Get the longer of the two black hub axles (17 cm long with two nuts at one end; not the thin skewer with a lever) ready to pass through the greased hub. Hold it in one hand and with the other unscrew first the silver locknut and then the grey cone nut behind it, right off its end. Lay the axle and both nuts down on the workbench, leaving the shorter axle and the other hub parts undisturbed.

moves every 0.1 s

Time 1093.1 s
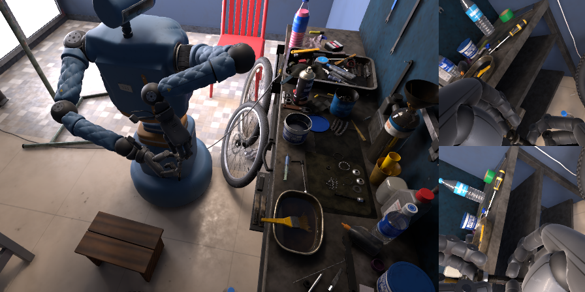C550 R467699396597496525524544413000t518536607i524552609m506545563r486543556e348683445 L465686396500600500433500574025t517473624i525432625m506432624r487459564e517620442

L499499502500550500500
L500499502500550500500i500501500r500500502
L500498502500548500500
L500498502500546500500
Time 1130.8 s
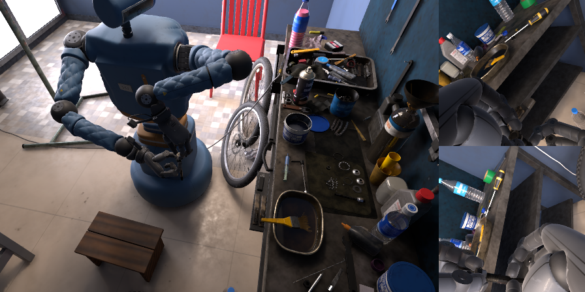C550 R467699396597496525524544413000t517536607i524552609m506545563r486543556e348682445 L465685396500600500409500542008t517465623i525439624m506441624r486457556e514624438

L500498501500445500500i500505499e460481486
L500498501500449500500e463482491
L500498501500469499500t501490497
L499497501500489499500t501492497
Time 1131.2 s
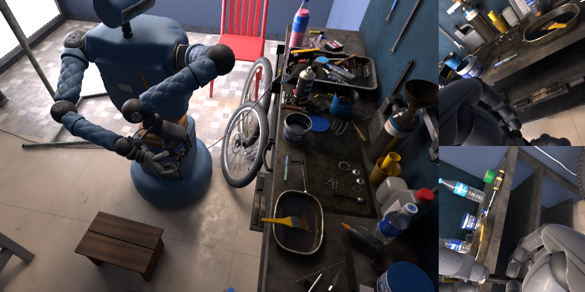C550 R467699396597496525524544413000t517536607i524552609m506545563r486543556e348682445 L465685395501600500401501484008t517464623i525438624m506441624r486457556e501616434

Lt500494499m500503499
Lt500497499i500504499m500502499
Lt500497499i500503499
L499499501500501501500t500498500i500501500m500501500
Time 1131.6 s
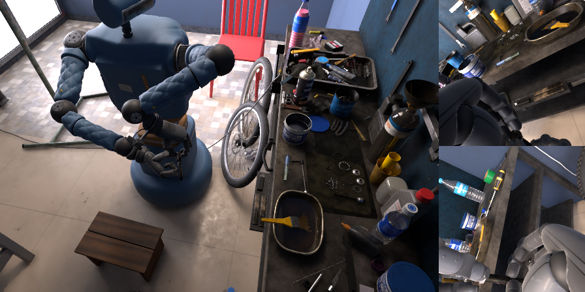C550 R467699396597496525524544413000t517536607i524552609m506545563r486543556e348682445 L465685395501600500401501484009t517466623i525439624m506441624r486457556e500617434

Lt500499500i500499500m500499500
Lt501500500i500498500
L499498502500504500500t500501500i500498500m500498500
L499498502500523500500t500502500i500497500m500498500e509497506
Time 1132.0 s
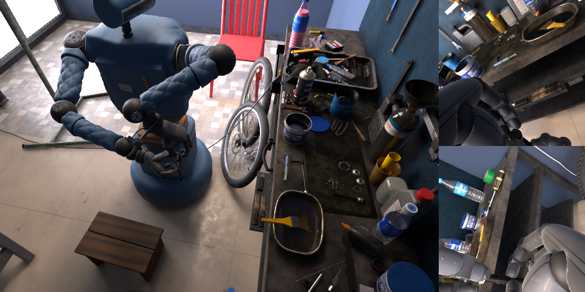C550 R467699396597496525524544413000t517536607i524552609m506545563r486543556e348682445 L465685395500600500400500492012t517466623i525436624m506439624r486457556e501617434

L499498501499543500500t500505500i500496500m500496500
L499498502499552500500t500504500e529501516
L499499502500554500500i500499500
L499499502500554500500i500501500e543521519
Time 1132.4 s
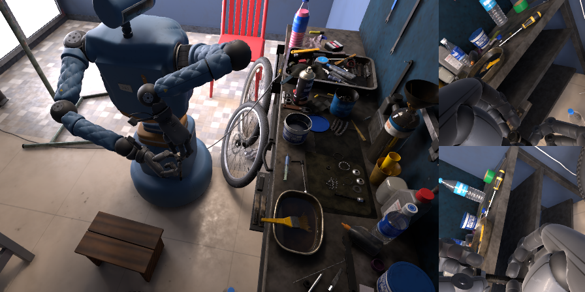C550 R467699396597496525524544413000t517536607i524552609m506545563r486543556e348682445 L465685396500600500424500565020t517470623i525433624m506435624r486457556e513617442

L499498502500554500500e549534521
L500499503500553500500
L500499502499551500500t500501500m500499500r500501503
L500498502499548500500t500502500i500499500m500498500r500501505
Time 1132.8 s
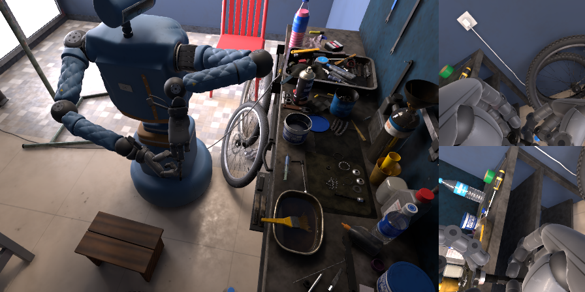C550 R467699396597496525524544413000t517536607i524552609m506545563r486543556e348682445 L465685396500600500493500600020t517471623i525434624m506435624r487458557e534632453

L500498502500545500500r500500506
L500499501500543500500t500502500r500501506
L500499501500540500500r500501505
L500499501500538500500r500501504
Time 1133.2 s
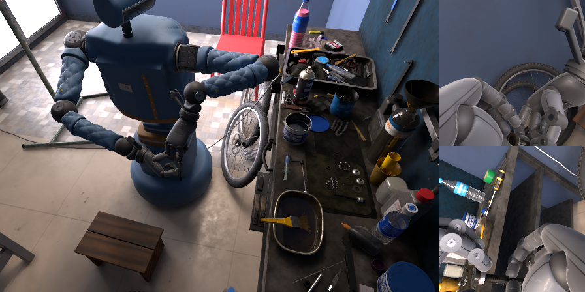C550 R467699396597496525524544413000t517536607i524552609m506545563r486543556e348682445 L465685396500600500548500588023t517473623i525433624m506433624r487459564e542642462

L500498501499537500500
L500498501499537500500
L500498501500538500500
L500499501500540500500e491505481
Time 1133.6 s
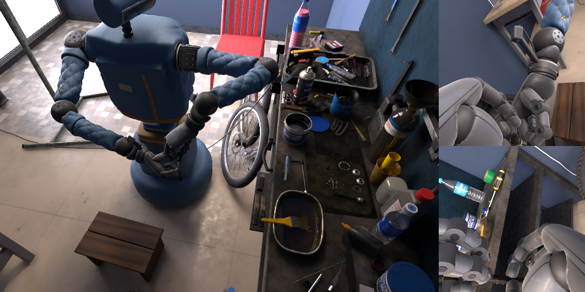C550 R467699396597496525524544413000t517536607i524552609m506545563r486543556e348682445 L465685396499600500591500541023t517473623i525433624m506433624r487459566e541644460

Re501504501 L500499502499543500500
L500499502499546499500
L499497501499550499500
L499499501500553500500
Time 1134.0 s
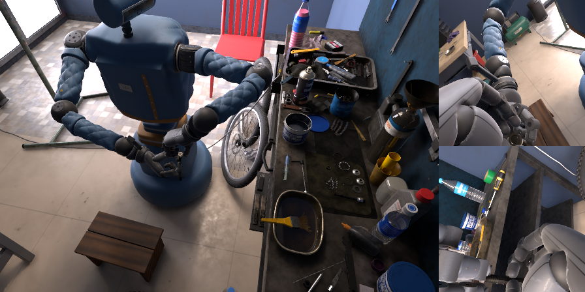C550 R467699396597496525524544413000t517536607i524552609m506545563r486543556e348683445 L466685396500600500595500470023t517473623i525433624m506433624r487459566e534644449

L499500500500554500500
L500499500499555499500e460495464
L500498501499555499500
L499498501499553499500
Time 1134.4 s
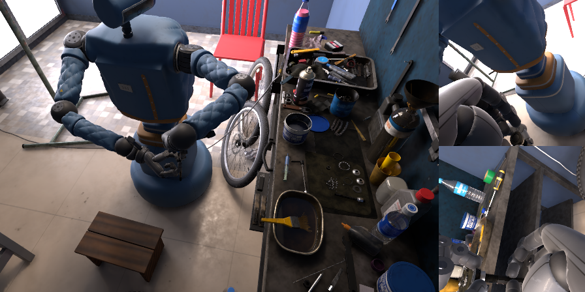C550 R467699396597496525524544413000t517536607i524552609m506545563r486543556e348683445 L466685396499600500542501409023t517473623i525433624m506433624r487459566e518642434

L499499501499548499500e467493480
L499499501499543499500e471476489
L499498501499545499500e470463493
L499498501499550499500e470462499
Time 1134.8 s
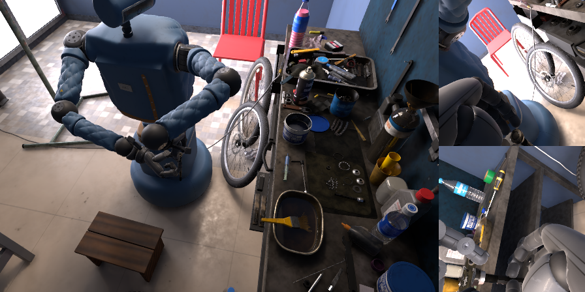C550 R467699396597496525524544413000t517536607i524552609m506545563r486543556e348683445 L465685396499600500483500402023t517473623i525433624m506433624r487459566e506633429

L499498501499539499500e479475500
L500498501500517499500
L501498501500504500500
L500499501
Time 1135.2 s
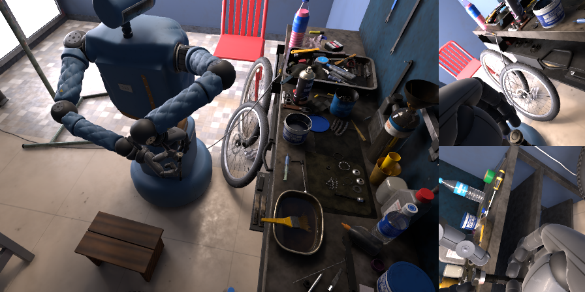C550 R467699396597496525524544413000t517536607i524552609m506545563r486543556e348683445 L466685395499600500449500414023t517473623i525433624m506433624r487459566e501627429

hold
L498499501t500496500i500504500m500505500
L498499501500499500500
Li500504500
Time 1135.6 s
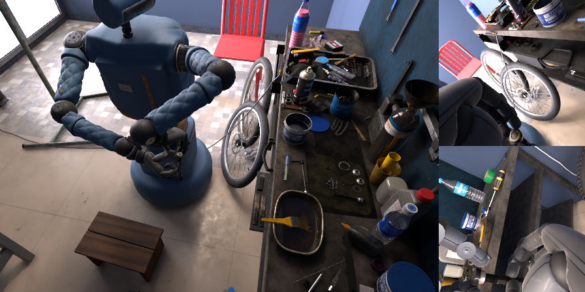C550 R467699396597496525524544413000t517536607i524552609m506545563r486543556e348683445 L465685395499600500450500413017t517470623i525436625m506437624r487459566e501627429

L499498502500499499500t500497500i500504500m500503500
L499498502500485499500t500501500i500501500m500499500
L499499502499463500500t500494499i500503499m500503499r500500499e507505501
L501499502499450501500t501487496i500506498m500506497r500500497
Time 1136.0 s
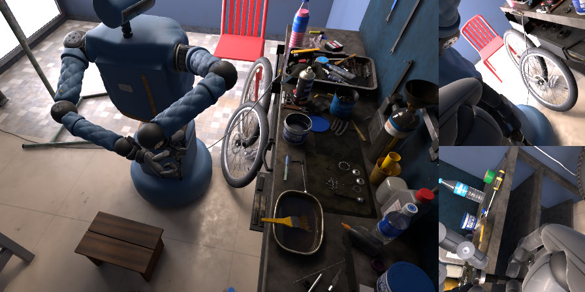C550 R466699396597496525524544413000t517536607i524552609m506545563r486543556e348683445 L465685395500600499485499401013t517468623i525438624m506439624r487459566e503628429

L501498502500446501500t502482494i499509497m500509496
L500498502501446500500t502483494i499509497r500500497
L499498502500446500500i499511496m500505498r500500497e534514516
L499498503500446500500m500502500e540519522
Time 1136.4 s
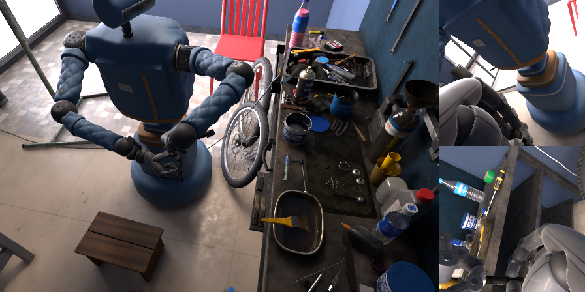C550 R467699396597496525524544413000t517536607i524552609m506545563r486543556e348683445 L465685396500600500563500422006t516464622i525438624m506447621r487459562e517632436

L500498503500446500500t503486495i499512496m500500501r500500497
L499498503500446500500t504487496m500499502r500500497
L499498503500446500500t504489497i499509498m500498502
L499498502500450500500t504490497i499508498m500497502r500499497
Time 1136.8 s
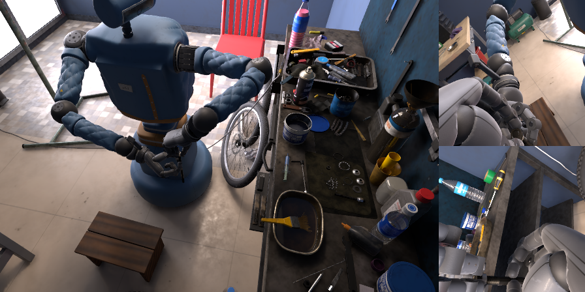C550 R467699396597496525524544413000t516537607i524552609m506545563r486543556e348683445 L466685396500600500600500493006t516464622i525437625m506447622r487459559e533638450

L498498502499455500500t503492498i499508498m500496502e519504526
L498499502499458500500t502496499i499507498m500495502
L498499503500461500500t502498499i499506498r500499499
L498499503500463500500t502498499i500505498m500496502r500499500
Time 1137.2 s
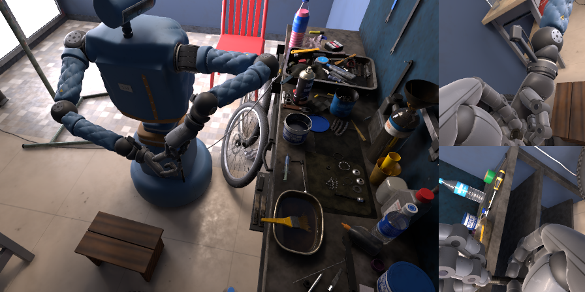C550 R467699396597496525524544413000t516537607i524552609m506545563r486543556e348683445 L465685396500600500585500553010t517467623i525438625m506442624r486458557e541640461

L498498502500464500500t502498499m500499500e504505505
L499498501500464500500t502494499i500505499m500502500r500500501
L499499501500463500500t502490497i499506498m500504498e497501494
L498498501500461500500t502487496i499507498m500505498
